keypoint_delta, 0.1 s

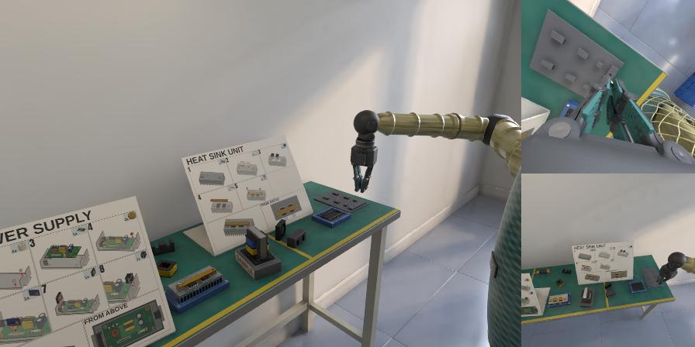R 356 480 1202, 0 100 1, 84 0 -54, 8. Base. Camera 566, -1 33 94, 100 2 0

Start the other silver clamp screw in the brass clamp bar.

R495475495505499495493499504 B500500500
